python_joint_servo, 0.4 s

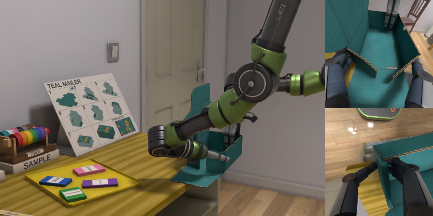R joints -17 -3 90 -28 -89 -78, 435 -141 33, 3 21 -98, -12 97 21, 10, tips 0 -10 144, 12 16 145, -12 18 145. L joints 10 10 51 51 -112 -29, 429 73 46, 19 -89 -42, -98 -20 -1, 126, tips 0 83 141, 12 -67 147, -12 -66 146. Torso joints 801. Base. Camera -248 1217 478, 59 -78 -20, -80 -60 1
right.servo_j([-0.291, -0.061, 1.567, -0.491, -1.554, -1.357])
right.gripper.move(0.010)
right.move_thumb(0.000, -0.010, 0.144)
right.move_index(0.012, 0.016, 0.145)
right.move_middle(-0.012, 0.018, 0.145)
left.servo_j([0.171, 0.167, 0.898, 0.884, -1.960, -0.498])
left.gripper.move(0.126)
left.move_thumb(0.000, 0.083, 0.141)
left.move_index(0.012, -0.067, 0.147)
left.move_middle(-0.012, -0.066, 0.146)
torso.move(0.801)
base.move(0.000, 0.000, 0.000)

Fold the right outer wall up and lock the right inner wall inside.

right.servo_j([-0.293, -0.058, 1.559, -0.490, -1.552, -1.354])
right.gripper.move(0.012)
right.move_thumb(0.000, -0.010, 0.143)
right.move_index(0.012, 0.019, 0.145)
right.move_middle(-0.012, 0.020, 0.144)
left.servo_j([0.171, 0.161, 0.905, 0.892, -1.951, -0.489])
left.gripper.move(0.117)
left.move_thumb(0.000, 0.075, 0.145)
left.move_index(0.012, -0.065, 0.148)
left.move_middle(-0.012, -0.056, 0.146)
